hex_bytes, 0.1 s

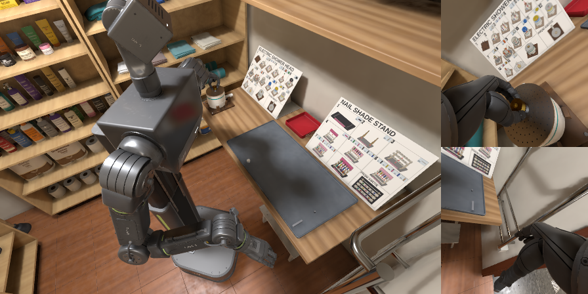R 39 787 205, 0 100 0, 96 0 -27, 81, tips 13 -10 103, 18 89 104, 3 90 105, -11 90 102, -24 88 86. L -126 778 1179, -2 100 -1, -84 -2 -54, 21, tips 14 -23 104, 20 -57 105, 5 -58 105, -8 -34 50, -18 -33 45. Base. Camera 925, -8 75 65, 99 11 0

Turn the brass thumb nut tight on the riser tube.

8008008008008008000008008008008008008008008008008008008008008008007FD8078008037FBA8CEBE80080080080180C7FD8008008008017F57EC7FB7F37F8800800800
